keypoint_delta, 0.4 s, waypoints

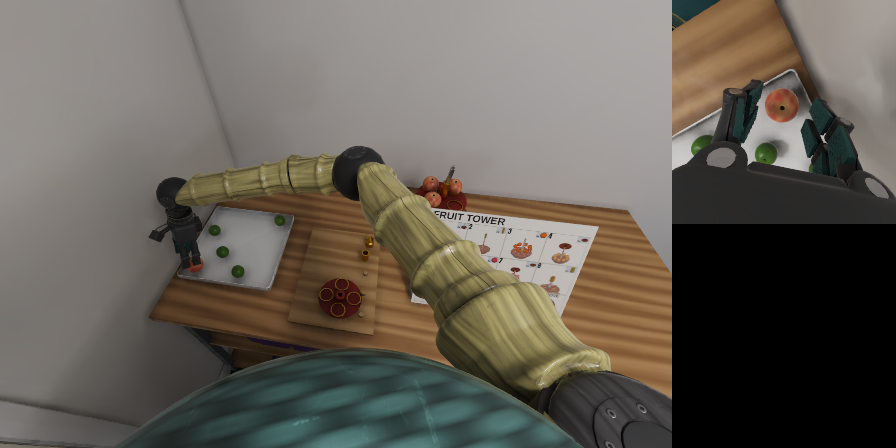R -461 732 498, -20 97 -16, -59 1 81, 60. Base. Head -13 50. Camera 819, 0 76 65, 100 0 0

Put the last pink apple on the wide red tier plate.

R502548501500501502500501502 B500500500
